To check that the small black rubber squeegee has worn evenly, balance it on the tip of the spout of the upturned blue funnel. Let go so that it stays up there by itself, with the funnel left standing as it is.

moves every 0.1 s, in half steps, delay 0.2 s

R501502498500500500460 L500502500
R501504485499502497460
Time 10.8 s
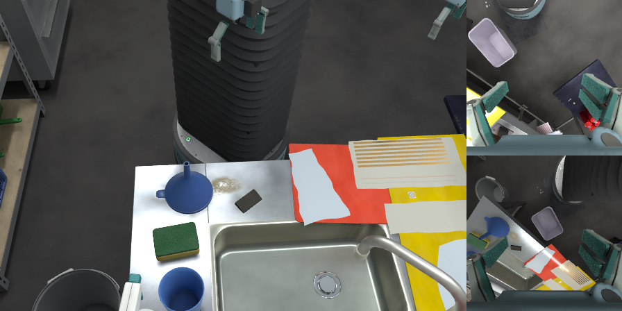C556 R505665432500600500565500576120e449589447 L648695491500600500565500576120e605656528

R504508463495504493460
R509514437491504488467 L499502497
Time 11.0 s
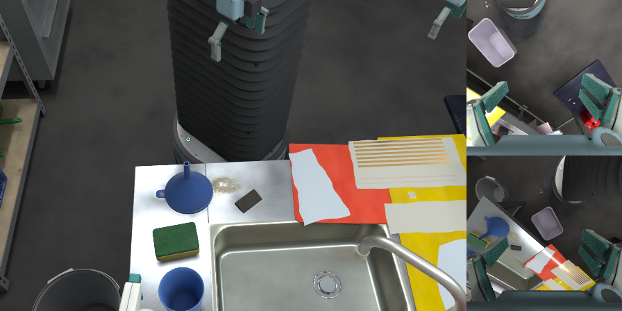C556 R505665432500600500565500576116e449589447 L648695491500600500565500576120e605657528

R512518414487506486500
R515522401485508485500
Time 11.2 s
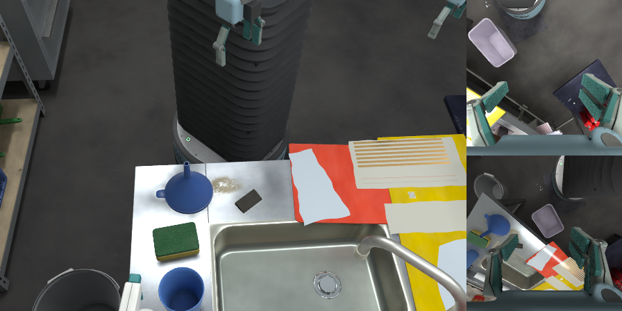C556 R505665428504600498567499575081e448592445 L649695491500600500565500576120e605657528

R515524399483508484500
R516528402483508482500
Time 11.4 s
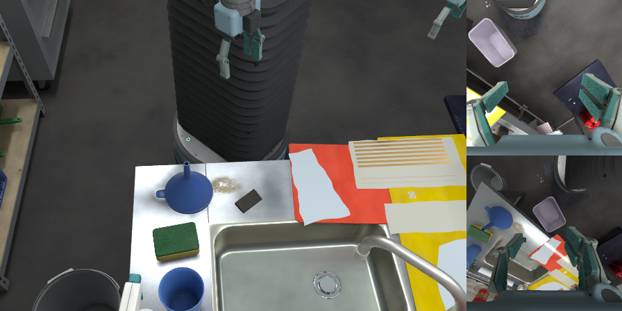C556 R507667418509599494568498573076e446597442 L648695491500600500565500576120e605657528

R516530402481510481500
R515534401481510481500
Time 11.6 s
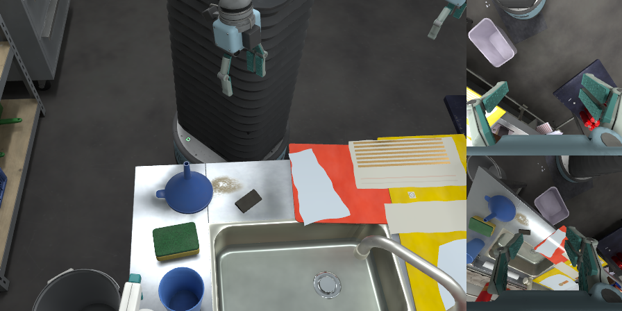C556 R508670408514598490570498571076e446601439 L648695490500600500565500576120e605657528

R514536403480508482500
R514544406480508482500
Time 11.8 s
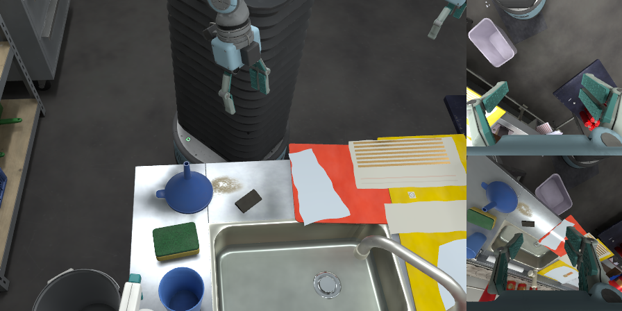C556 R510673399520597484572497569076e446605437 L648695491500600500565500576120e605657528

R515548408482510483500
R512548418483508484500
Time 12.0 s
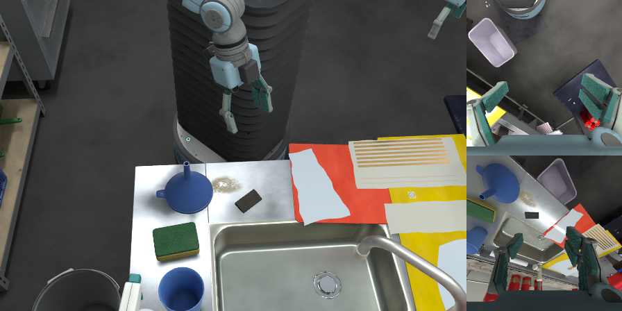C556 R511677389525594478574496567076e448608435 L648695491500600500565500576120e605657528

R509542437490504490500
R508536455492502494500
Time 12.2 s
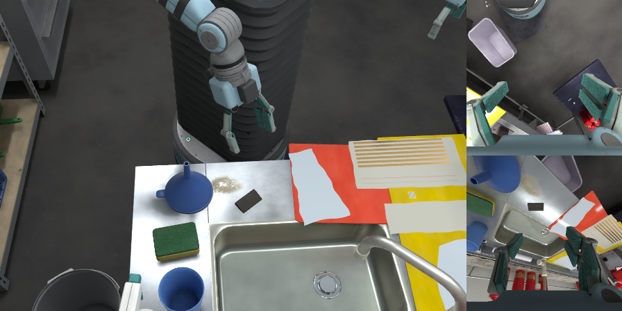C556 R512682380529591472576495565076e451608433 L648695491500600500565500576120e605657528

R504528471
R502518483
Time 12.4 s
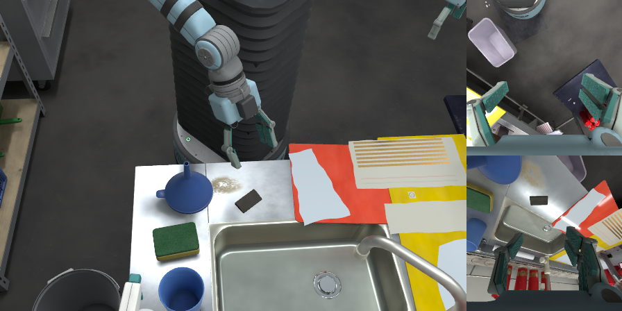C556 R513686374532590470576494564076e455609431 L648695490500600500565500576120e605657528

hold
R502504496
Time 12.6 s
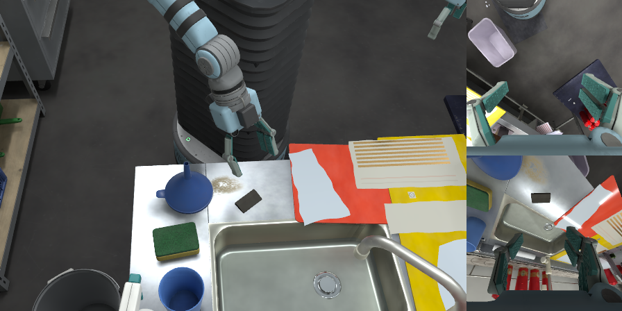C556 R513688372532589469576495564076e458609429 L648695490500600500565500576120e605657528

hold
hold
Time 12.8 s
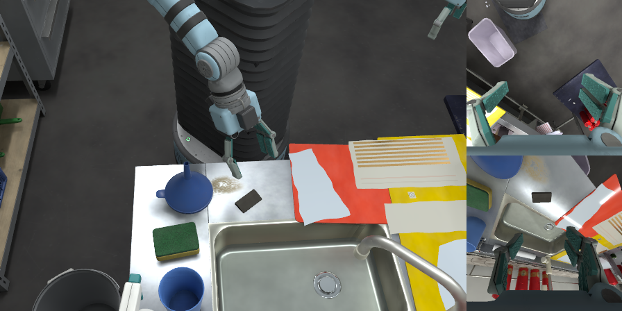C556 R513689372533589468576495564076e459609429 L648695491500600500565500576120e605657528

R500508500 L501508498
R498518499e497514501 L501518498e500512500
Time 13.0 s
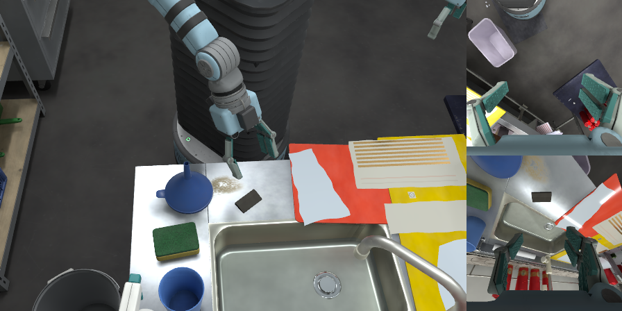C556 R514689372533589468576495564076e459609429 L648695491500600500565500576120e605657528

R498532499e499530502 L500532500e500528500
R501546498e500542500 L498546499e500542500
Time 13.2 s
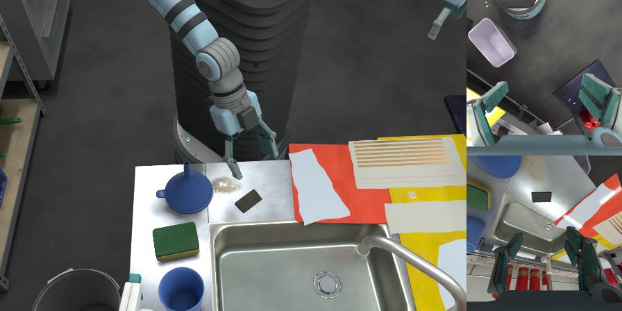C556 R514689372533589468576495564076e459609429 L648696491500600500565500576120e605657528

R501556498e503546499 L501554498e500546500
R501554498e503546499 L501554498e500546500
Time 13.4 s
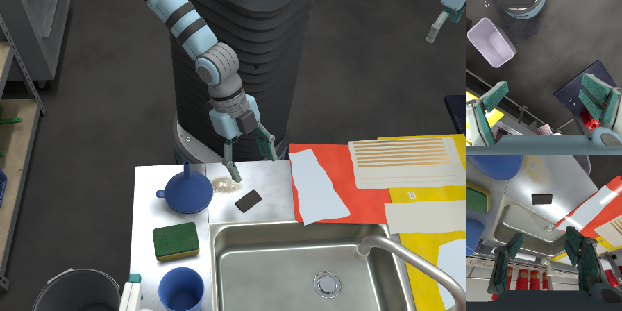C556 R513693372533589468576495564076e459612429 L648699491500600500565500576120e605659528

R501548498e500544500 L501548498e500544500
R500546500e499542502 L498544499e500544500
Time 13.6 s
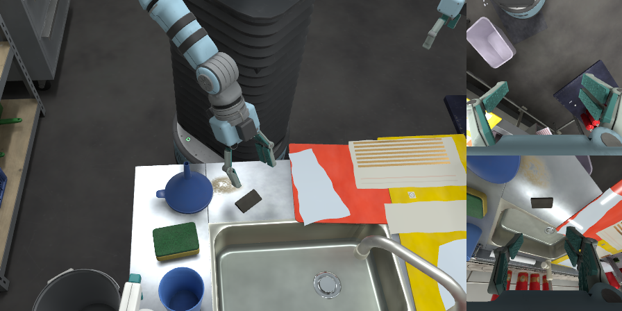C556 R513699372532589468577495564076e460617428 L648705491500600500565500576120e605664528

R500544500e497540501 L500542500e500540500
R500542500e499540502 L500542500e500538500
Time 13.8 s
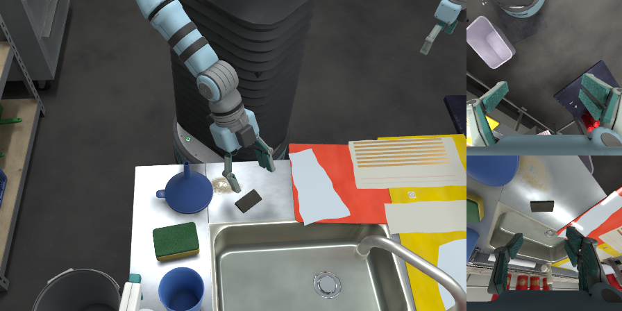C556 R514703372533589468577495564076e460622428 L648710490500600500565500576120e605669528

R501542498e499540502 L500544500e500538500
R501544498e499542502 L501544498e500540500
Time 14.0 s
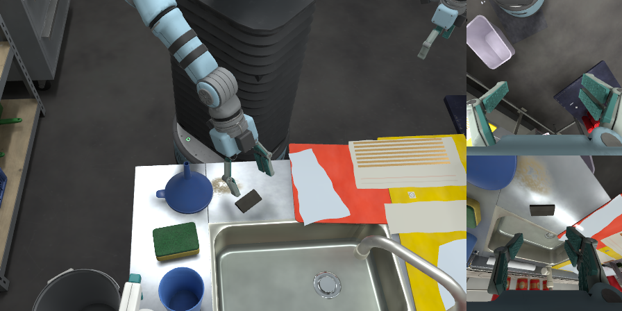C556 R514708372533589468577495564076e460626428 L648714491500600500565500576120e605674528

R500546500e499544502 L501546498e501542498
R500540500e496542503 L500540500e501540498
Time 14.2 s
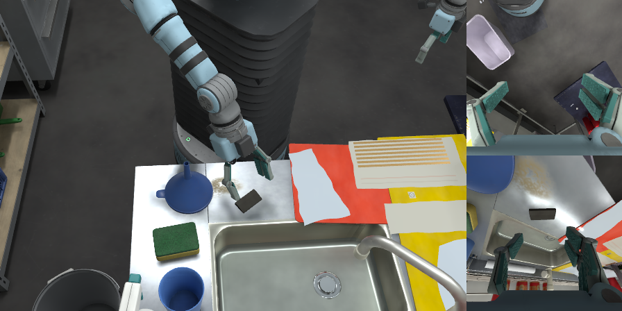C556 R514712372533589468576495564076e460630428 L648718491500600500565500576120e605678528

R501526498e495532504 L498526499e501530498
hold
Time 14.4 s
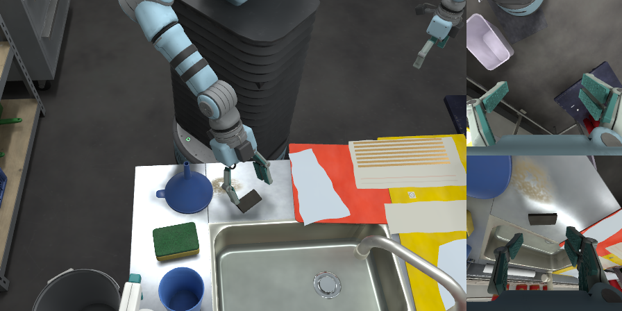C556 R514716372532589468577495564076e460635428 L649723490500600500565500576120e605682528

hold
hold
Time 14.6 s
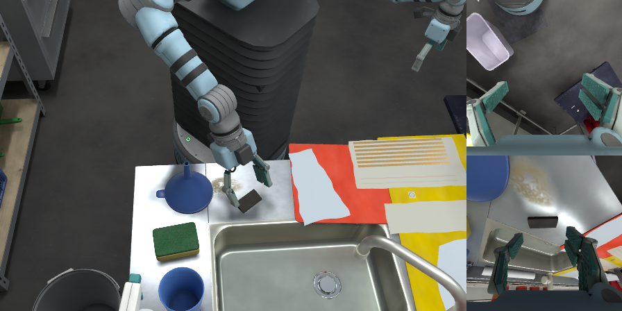C556 R514718372533589468576495564076e459639429 L648725490500600500565500576120e605686528

R498506499
hold
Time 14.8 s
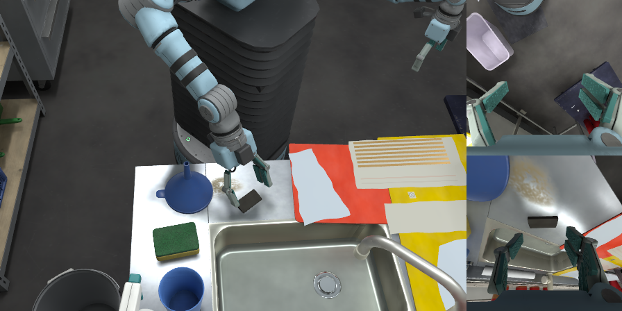C556 R514718372533589468576495564076e459639429 L648724490500600500565500576120e605686528

R500512500
R497530501
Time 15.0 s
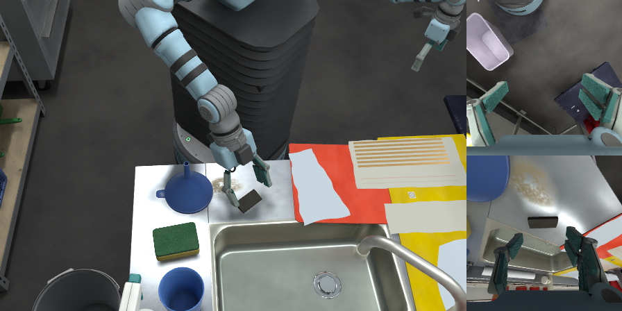C556 R514718372533589468576495564076e459639429 L648725490500600500565500576120e605686528

R497542501
R498536499
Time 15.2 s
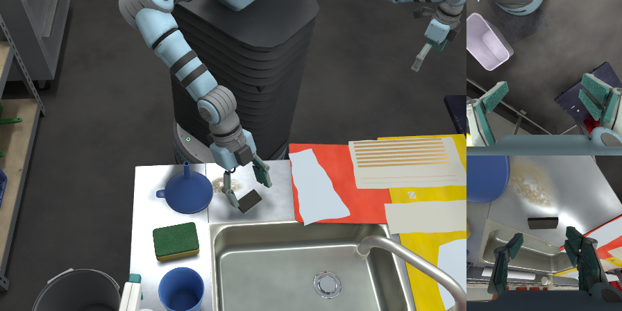C556 R514719372533589468576495564076e459639429 L648725490500600500565500576120e605686528

R501520498
R500510500
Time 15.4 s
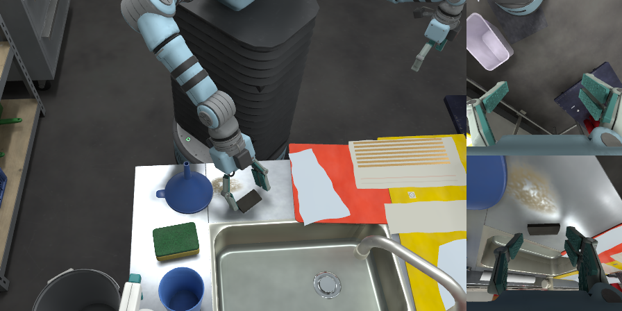C556 R513724372533589468577495564076e460641428 L648725490500600500565500576120e605686528

R500506500
hold
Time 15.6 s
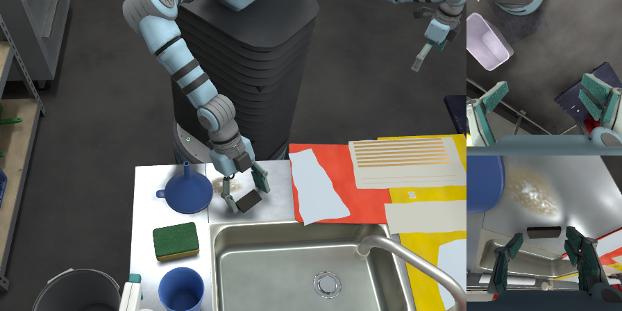C556 R513725372533589468577495564076e461641427 L648725490500600500565500576120e605686528

hold
R499504497500500500480
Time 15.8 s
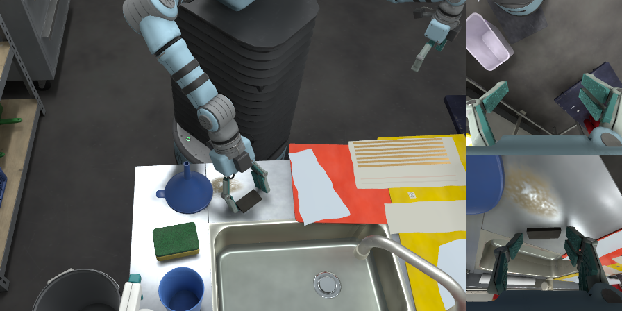C556 R513725372533589468577495564076e461641427 L648725490500600500565500576120e605686528

hold
hold
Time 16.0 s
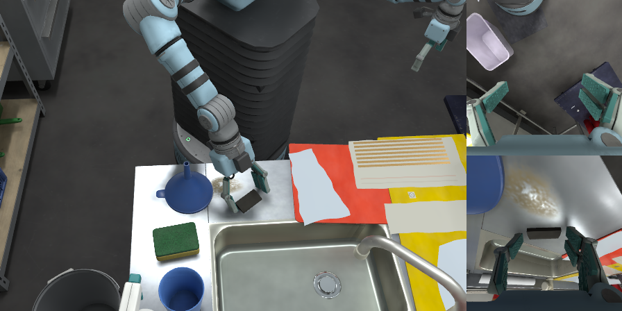C556 R513725372533589468576495564076e461641427 L648725490500600500565500576120e605686528

R500502500
R501504498500500500495
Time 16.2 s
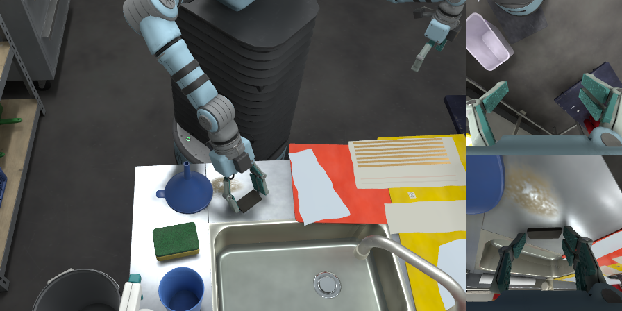C556 R513725372533589468576495564061e461641427 L648725490500600500565500576120e605686528

hold
hold
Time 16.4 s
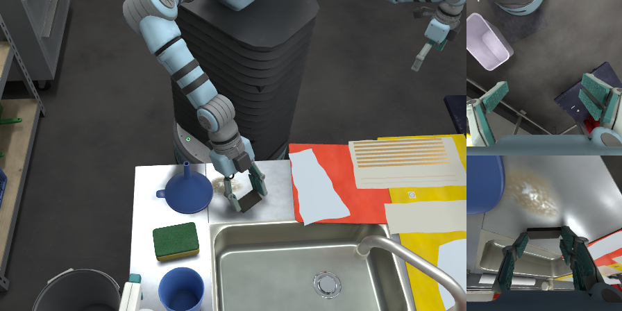C556 R513725372533589468576495564059e461641427 L648725491500600500565500576120e605686528

hold
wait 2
R501506498
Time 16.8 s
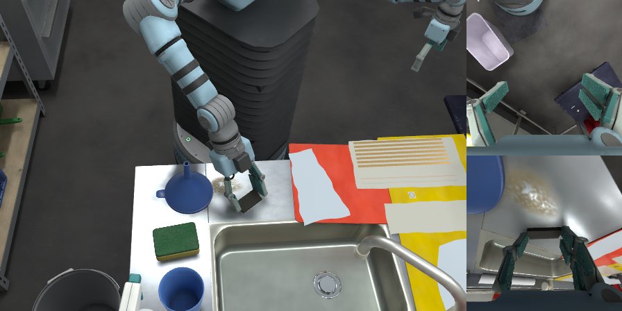C556 R513725372533589468576495564059e461641427 L648725490500600500565500576120e605686528

hold
hold
hold
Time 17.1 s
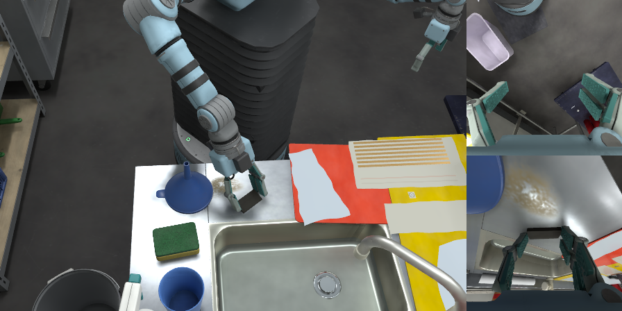C556 R513725372533589468576495564059e461641427 L648725490500600500565500576120e605686528

R499488497
R498468499500502500500
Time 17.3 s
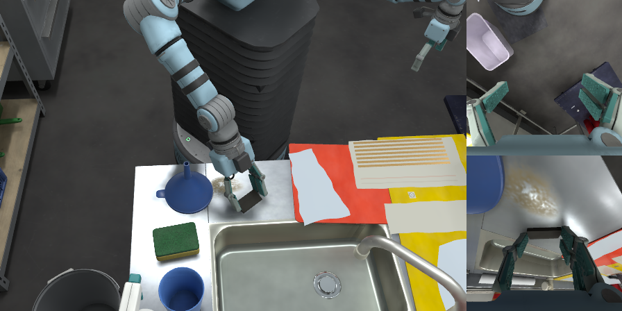C556 R513725372533589468576495564059e462641427 L648725491500600500565500576120e605686528

R497456501500512500500
R497458501500526500500
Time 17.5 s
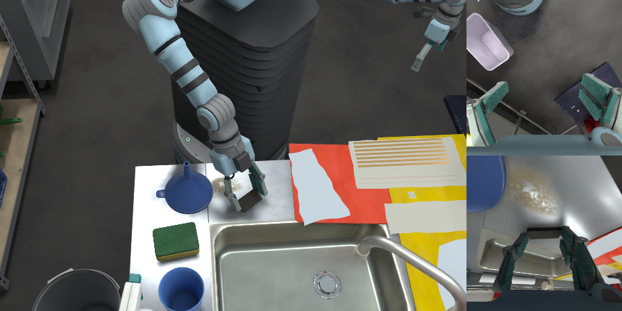C556 R513723371533589468576495564059e461641427 L648725490500600500565500576120e605686528

R496460500500534500500
R493460501500538500500
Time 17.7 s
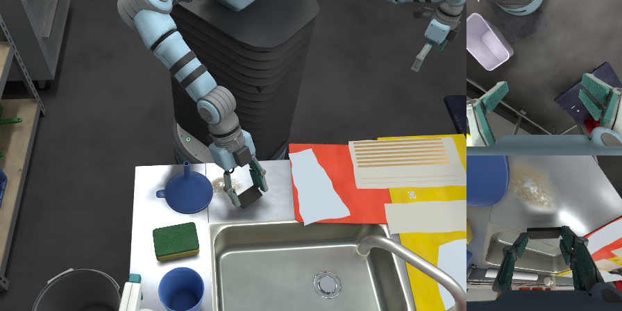C556 R513719372531589466580495560059e459640429 L648725490500600500565500576120e605686528

R489460499500538500500
R488462498500538500500
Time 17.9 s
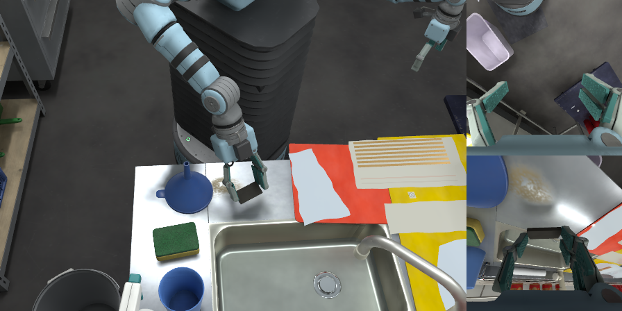C556 R512714372527589462587495549059e458637430 L648725491500600500565500576120e605686528

R487464500502538501500
R486464501501538503500
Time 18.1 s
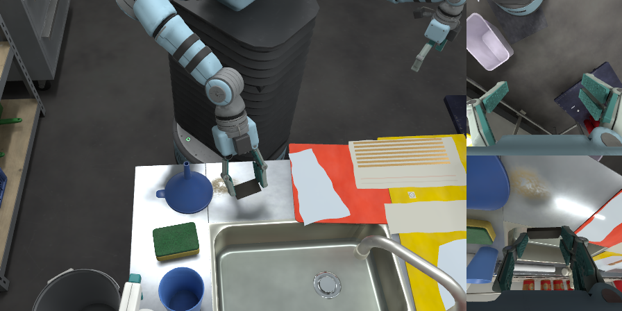C556 R511710372521589459593495537059e458635431 L648725490500600500565500576120e605686528

R483462502502538501500
R480464503500538500500
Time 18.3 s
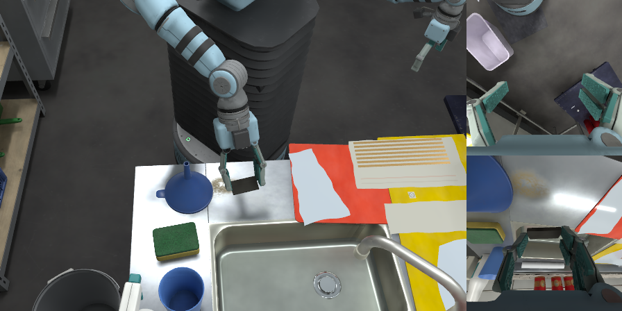C556 R510706372516589457597495524059e459632432 L648725490500600500565500576120e605686528

R478466504500538500500
R476468503499540502500
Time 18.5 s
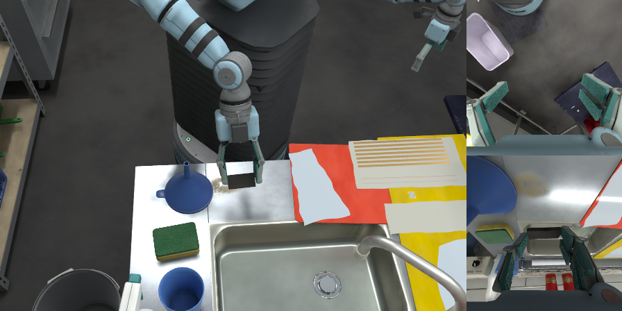C556 R508702372510589455599494511059e460629434 L648725490500600500565500576120e605686528

R473470504501538503500
R470472505502538501500
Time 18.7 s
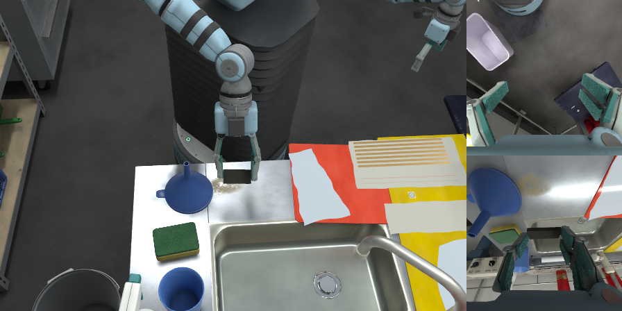C556 R505698372504589454600494497059e460627435 L648725490500600500565500576120e605686528

R468476505502538501500
R466478504500540500500
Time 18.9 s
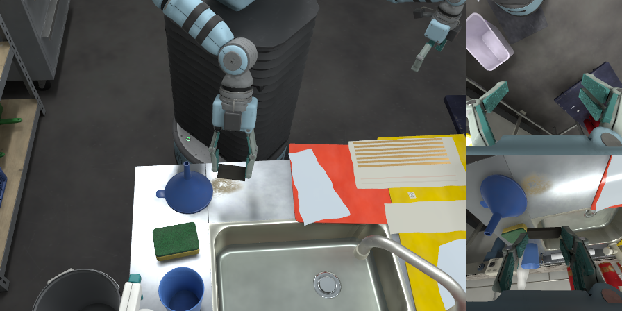C556 R503695373497589454599495484059e461625436 L648725490500600500565500576120e605686528

R463480505499540502500
R462484507501538503500
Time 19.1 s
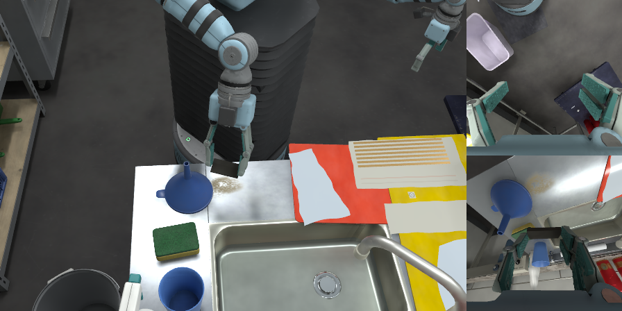C556 R499692373491589455595494471059e461623437 L648725490500600500565500576120e605686528

R460488506502538501500
R458490507502540501500
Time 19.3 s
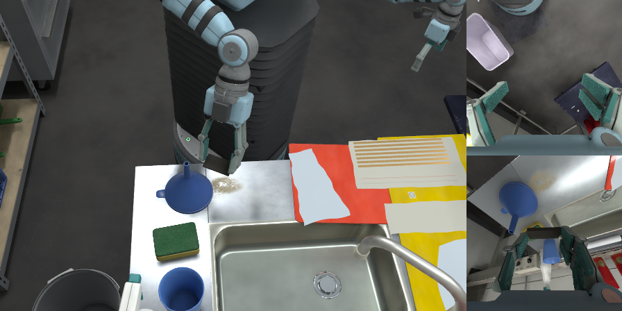C556 R496689374485589456591494458059e461623438 L648725490500600500565500576120e605686528

R456494506501540503500
R458498507501538503500
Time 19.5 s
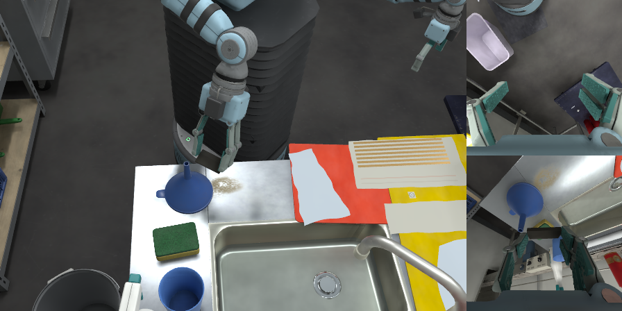C556 R492688375480589459584494446059e461622438 L648725491500600500565500576120e605686528

R462502507499534502500
R467504507500528500500
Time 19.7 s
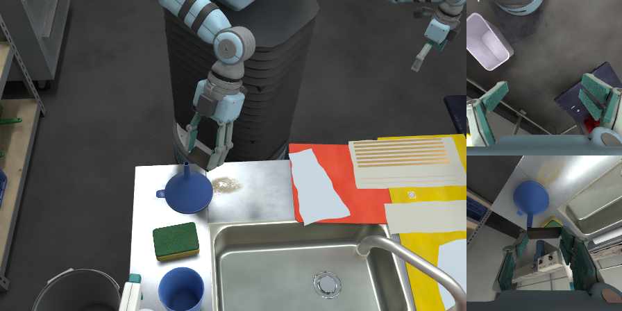C556 R487687375474589462576495435059e460623438 L648725490500600500565500576120e605686528

R470504505502516501500
R473506504
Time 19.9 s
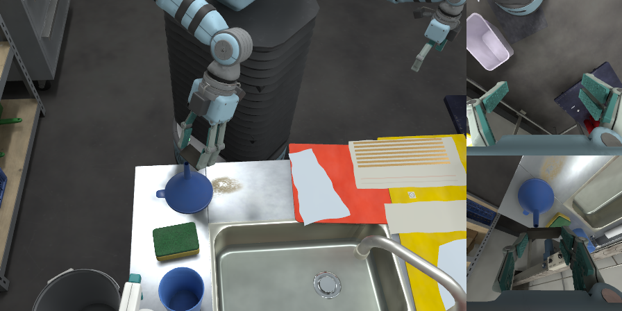C556 R483687376470589465568494427059e459623438 L648725490500600500565500576120e605686528

hold
R495504502
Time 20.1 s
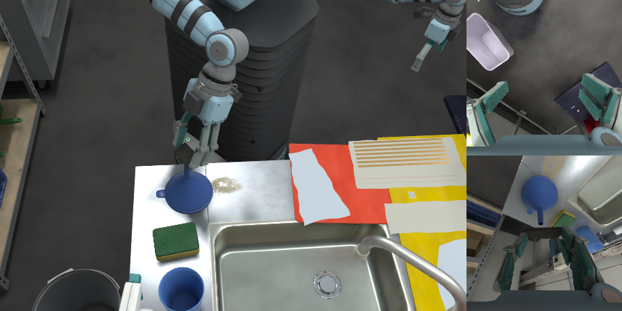C556 R480687377469589467564494424059e458625438 L648725490500600500565500576120e605686528

R500502500
hold
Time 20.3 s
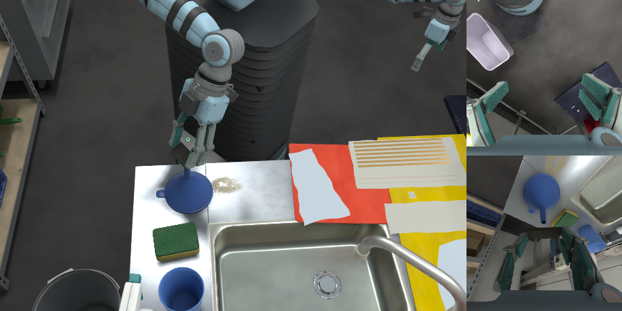C556 R479687377468589467564495424059e455626437 L648725490500600500565500576120e605686528

R500506500
R500520500
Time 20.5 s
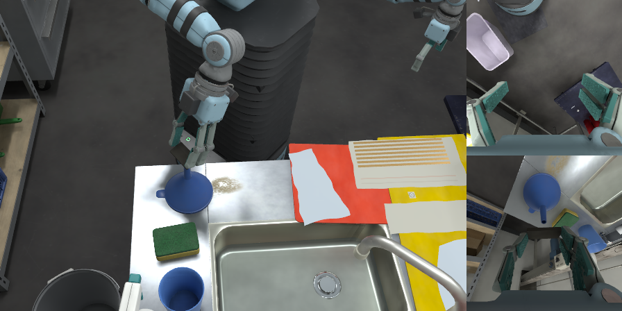C556 R479687377468589467564495424059e456626438 L648725490500600500565500576120e605686528

R503534499
R503534499
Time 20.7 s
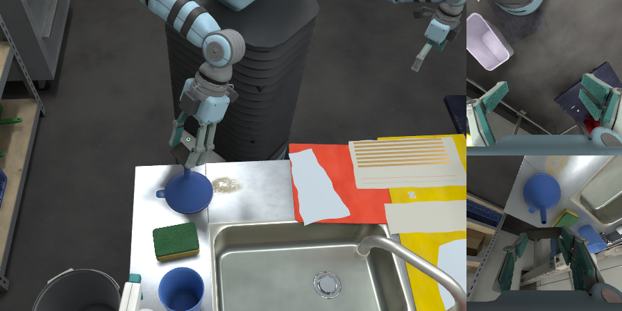C556 R479688377468589467564495424059e456626437 L648725490500600500565500576120e605686528

R503526499
R500516500
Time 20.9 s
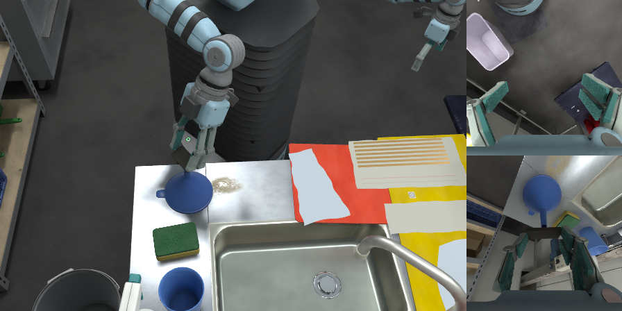C556 R479691377468589467564495424059e456627437 L648725490500600500565500576120e605686528

R500510500
hold
